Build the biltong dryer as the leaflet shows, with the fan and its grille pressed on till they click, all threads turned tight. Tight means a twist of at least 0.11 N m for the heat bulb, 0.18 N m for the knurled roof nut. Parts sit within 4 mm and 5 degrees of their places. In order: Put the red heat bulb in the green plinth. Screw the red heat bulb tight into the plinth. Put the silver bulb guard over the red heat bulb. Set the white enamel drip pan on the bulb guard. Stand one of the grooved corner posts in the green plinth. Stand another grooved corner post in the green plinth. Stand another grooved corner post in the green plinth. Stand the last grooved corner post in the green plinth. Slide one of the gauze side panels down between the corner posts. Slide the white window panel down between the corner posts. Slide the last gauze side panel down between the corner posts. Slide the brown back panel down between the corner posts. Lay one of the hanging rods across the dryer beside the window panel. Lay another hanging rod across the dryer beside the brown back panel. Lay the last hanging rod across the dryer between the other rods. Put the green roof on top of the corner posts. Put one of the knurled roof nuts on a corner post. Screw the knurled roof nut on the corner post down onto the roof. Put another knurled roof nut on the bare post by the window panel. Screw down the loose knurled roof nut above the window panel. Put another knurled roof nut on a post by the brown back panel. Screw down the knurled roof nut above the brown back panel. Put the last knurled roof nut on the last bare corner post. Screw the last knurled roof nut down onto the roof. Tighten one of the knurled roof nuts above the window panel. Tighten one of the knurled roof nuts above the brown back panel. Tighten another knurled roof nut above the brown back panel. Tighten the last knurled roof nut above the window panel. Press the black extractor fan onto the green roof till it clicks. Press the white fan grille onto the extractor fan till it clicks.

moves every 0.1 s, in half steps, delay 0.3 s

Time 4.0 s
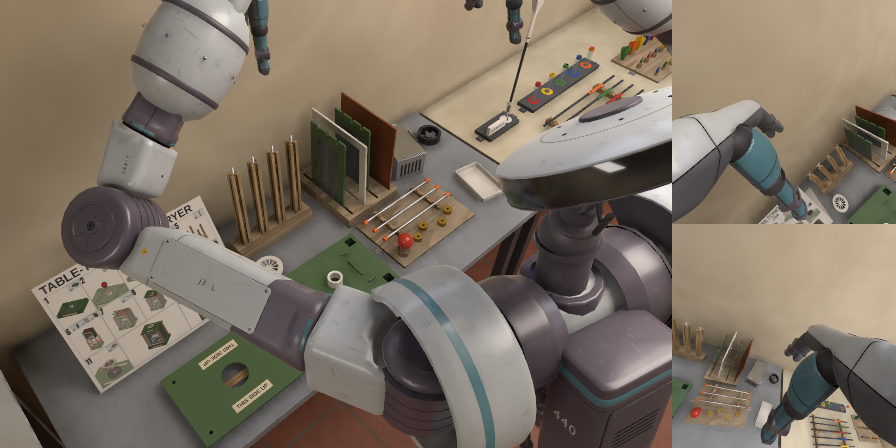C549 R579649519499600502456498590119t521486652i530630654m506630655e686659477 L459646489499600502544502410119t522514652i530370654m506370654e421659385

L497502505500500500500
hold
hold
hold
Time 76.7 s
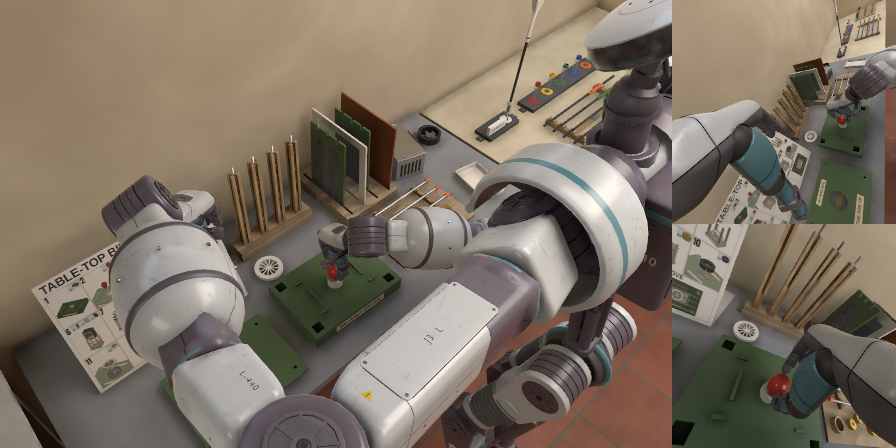C549 R498790469500600500455500589025t520526653i525588655m509555588e617768476 L440703413500600500494500400119t522514652i530370654m506370654e492636292

Rt504513500i498488498
Rt510514500i492487497
Rt512509500
Rt512508500i494492497
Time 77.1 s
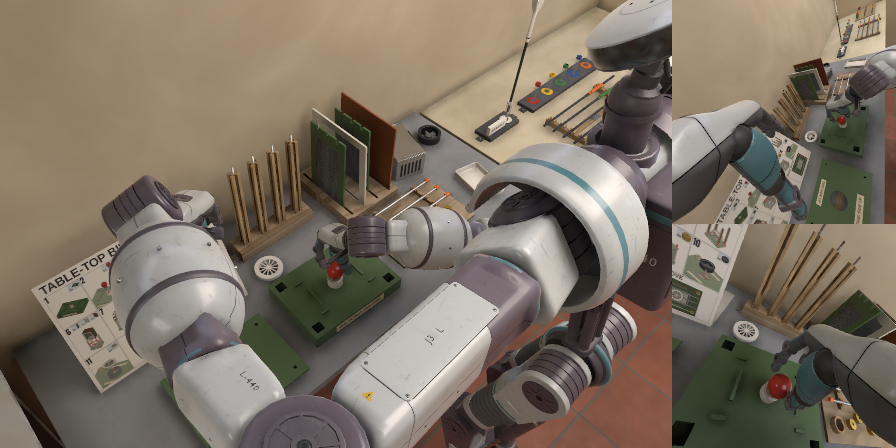C549 R498789469500600500455500589011t498535653i546578655m509555588e617768476 L440703413500600500494500400119t522514652i530370654m506370654e492636291

Rt513507500i493493497
Rt514507500i492494497
Rt516506499i491494497
Rt517507499i490494497
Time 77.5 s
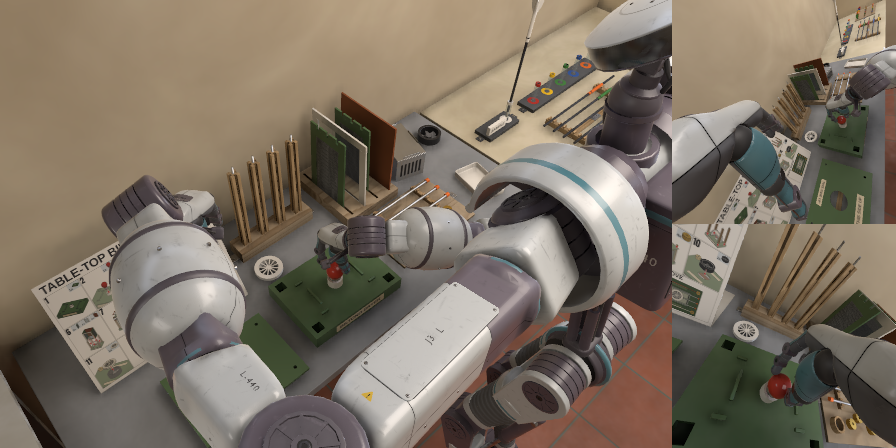C549 R498789469500600500455500589006t501538653i542574655m509555588e617768475 L440703413500600500494500400119t522514652i530370654m506370654e492636291

Rt518507498i490494497
Rt518508498i491493497
Rt517508498i494493498
Rt510495501i494506501
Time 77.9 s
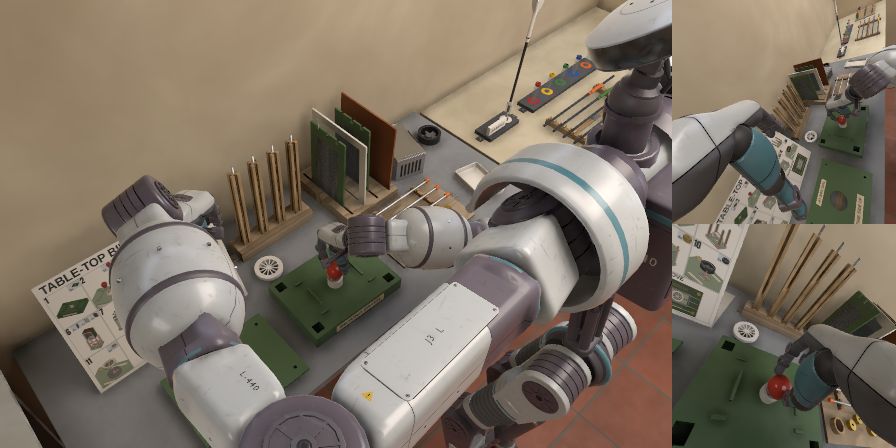C549 R497789469500600500455500589010t506536653i535577654m509555588e617768476 L440703413500600500494500400119t522514652i530370654m506370654e492636291

Rt508492501i497509501
Rt506491501i498510501
Rt499495500i503506500
Rt489500500i511500500
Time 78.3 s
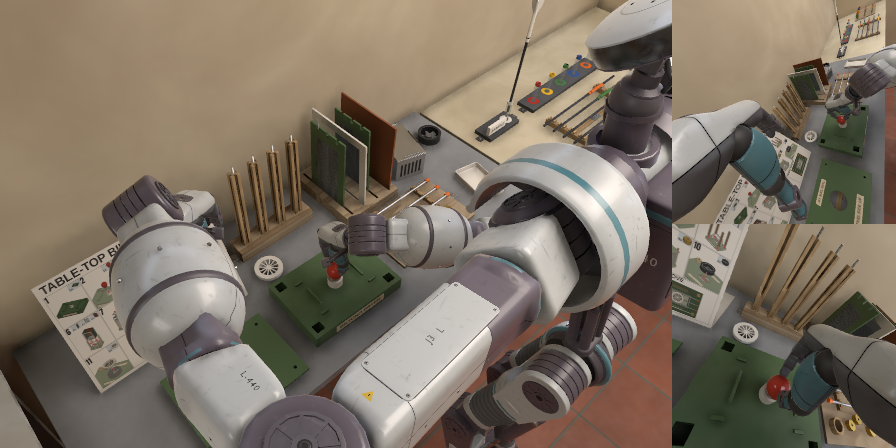C549 R498788470500600500455500589013t515534652i524579654m509555588e617767476 L440703413500600500494500400119t522514652i530370654m506370654e492636292

Rt481506500i518494500
Rt480511500i519490500
Rt488511500i511490500
Rt500512500i502489499
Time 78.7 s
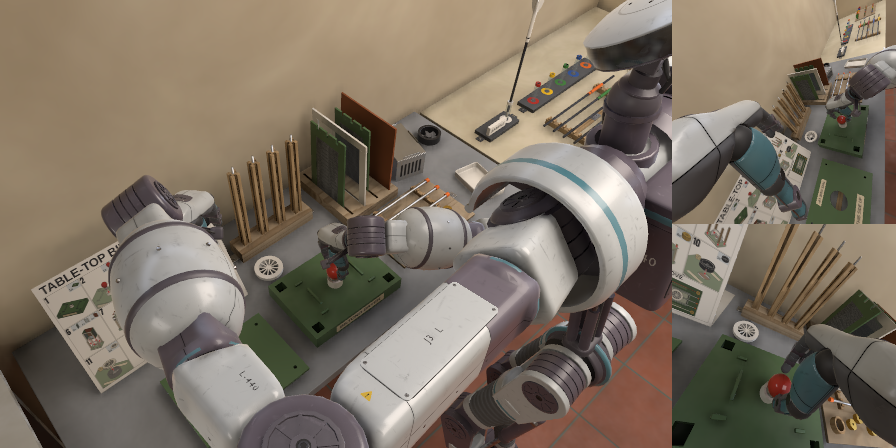C549 R498790470500600500455500589025t517526653i527588655m509555588e617768476 L440703413500600500494500400119t522514652i530370654m506370654e492636291

Rt508513500i494487498
Rt511513500i492487497
Rt512508501i494492498
R500502500t512507500i494493497
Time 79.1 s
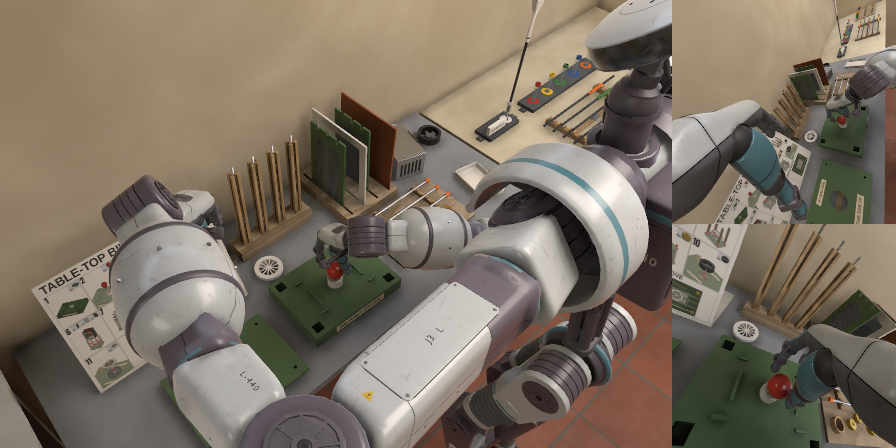C549 R498790470500600500455500589008t498537653i545576655m509555588e617768476 L440703413500600500494500400119t522514652i530370654m506370654e492636291

Rt513507500i493493497
R500502500t515507499i492494497
Rt516506499i491494497
Rt517507499i491493497
